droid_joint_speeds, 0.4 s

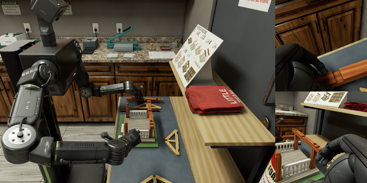R joints 23 75 -41 95 145 -50 -52, 446 -283 208, -15 63 -76, 76 56 32, 34, tips 13 15 104, 20 62 105, 5 63 105, -8 33 55, -18 33 50. L joints 6 4 -2 95 -35 -78 103, 516 316 47, 47 1 -88, 1 -100 0, 16, tips 10 -23 106, 18 -51 105, 0 -53 108, -8 -33 55, -18 -33 50. Torso joints 749. Base. Camera 481 -918 812, 0 87 -50, 100 0 0

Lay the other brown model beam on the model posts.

[0.00, 0.00, 0.00, 0.00, 0.00, 0.00, 0.00, 0.57, 0.000, 0.000, 0.000, 0.000, 0.000, 0.000, 0.000, 0.000, 0.000, 0.000, 0.000, 0.000, 0.000, 0.000, 0.000, 0.00, -0.01, 0.00, 0.03, 0.00, -0.03, -0.02, 0.99, -0.001, 0.019, 0.001, 0.000, 0.000, 0.000, 0.002, 0.005, -0.002, 0.000, 0.000, 0.000, 0.000, 0.000, 0.000, 0.000, 0.000, 0.000, 0.000]
